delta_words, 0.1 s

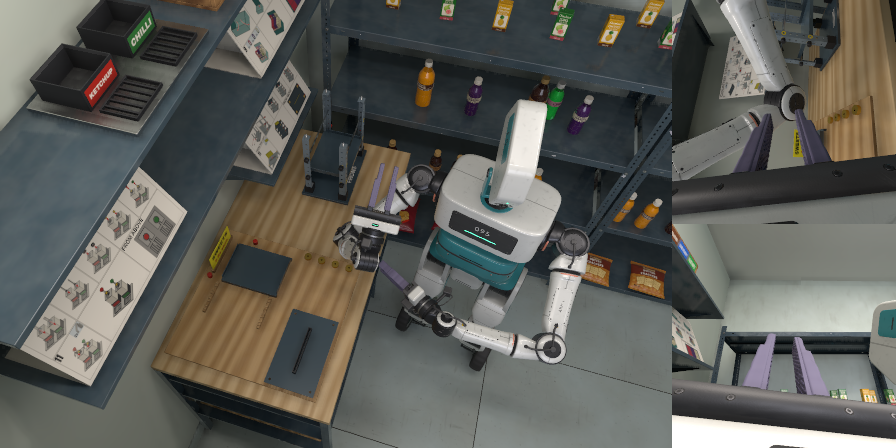R 133 1126 916, 23 -69 68, 97 11 -21, 26. L 142 1509 827, -64 6 77, 24 96 12, 34. Base. Camera 1727, -1 83 55, 100 1 0

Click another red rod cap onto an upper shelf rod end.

R left 51 down 7 away 21 tipnear 5 ccw 7 tipright 6 L right 0 B500500500
